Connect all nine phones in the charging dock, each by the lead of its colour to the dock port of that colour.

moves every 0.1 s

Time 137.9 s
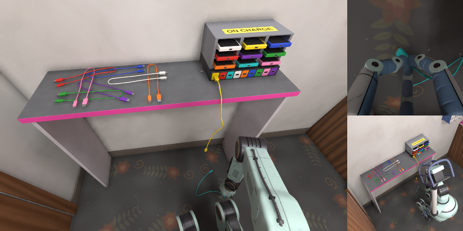C550 R582783320502600495406504534000t500497644i505509646m494509646e572634323 E485550

R497446499495498497500
R496448499496498497500
R497456498497498497500
R497465498498498498500
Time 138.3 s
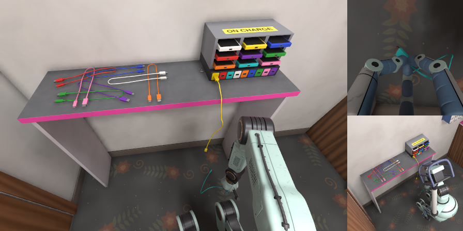C550 R581761321506599490406509531000t500497644i505509646m494509646e569613329 E485550

R497472498498499499500
R498478498498499499500
R499486498
R499494499
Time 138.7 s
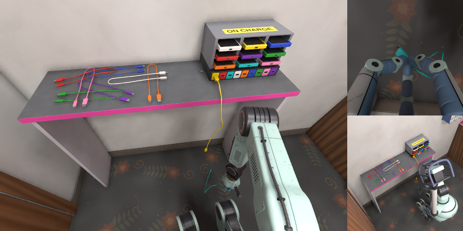C550 R580751320508599488405511530000t500497644i505509646m494509646e567603330 E485550

R500499499
hold
R500499500
R500499500
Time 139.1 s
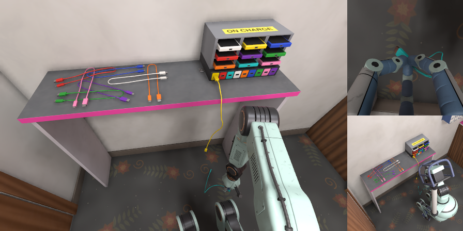C550 R580751320508599487405512530000t500497644i505509646m494509646e567603330 E485550

hold
hold
hold
hold
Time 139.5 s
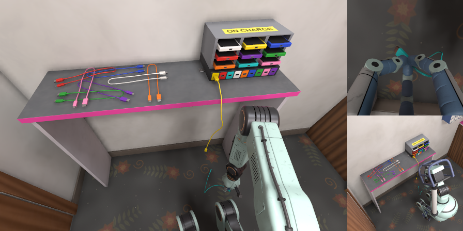C550 R580751320508599487405512530000t500497644i505509646m494509646e567603330 E485550

hold
R500499500
hold
hold
